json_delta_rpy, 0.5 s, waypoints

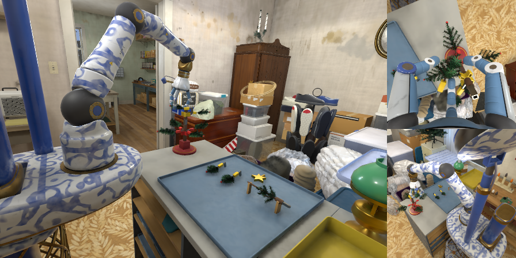R 503 221 278, -12 13 -98, 75 66 0, 56, tips 0 -35 146, 30 17 146, -32 19 146. Base. Camera 1 -619 456, 56 77 -29, 81 -58 5

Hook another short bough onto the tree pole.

{"arm": {"position": {"x": 1.1, "y": 102.7, "z": 7.3}, "rotation": {"roll": 1.2, "pitch": 4.8, "yaw": -3.1}, "grip": 0.29, "thumb": {"thumb_x": 0.0, "thumb_y": 6.9, "thumb_z": -1.7}, "index": {"index_x": -5.9, "index_y": -3.3, "index_z": -1.5}, "middle": {"middle_x": 8.4, "middle_y": -6.1, "middle_z": -2.0}}, "base": {"forward": 0.0, "left": 0.1, "turn_left": 0.0}}
